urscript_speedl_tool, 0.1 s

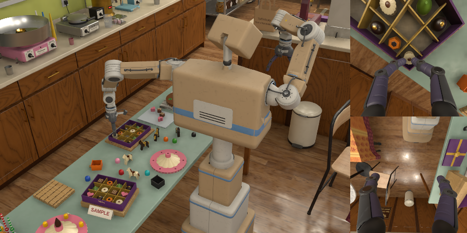R 525 872 1787, 0 100 0, -85 0 52, 126, tips 0 -74 146, 0 74 147. L -382 1241 1801, 1 100 0, 25 0 -97, 10, tips 0 14 146, 0 -13 146. Base. Camera 1298, -1 54 84, 100 3 0

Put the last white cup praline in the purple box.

speedl(in_tool([0.000, 0.000, 0.000, 0.00, 0.00, 0.00]), a=5) # right
rq_move(0) # right
set_thumb([0.000, 0.000, 0.000]) # right
set_index([0.000, 0.000, 0.000]) # right
speedl(in_tool([-0.001, 0.002, 0.051, 0.00, 0.00, 0.00]), a=5) # left
rq_move(255) # left
set_thumb([0.000, 0.000, 0.000]) # left
set_index([0.000, 0.000, 0.000]) # left
set_base([0.000, 0.000, 0.00])
